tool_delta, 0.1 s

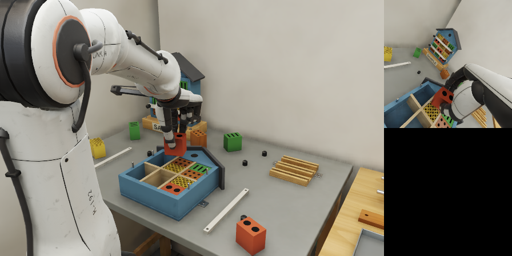R -56 399 873, 3 98 17, 25 -17 95, 36, tips 21 38 176, 33 95 178, 9 95 177, -15 61 79, -31 60 72. Base. Camera 1384, -1 39 92, 100 2 0

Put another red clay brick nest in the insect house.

R506482497501497511485t501514497i499494499m500493498r500500500l501500500 B500500500
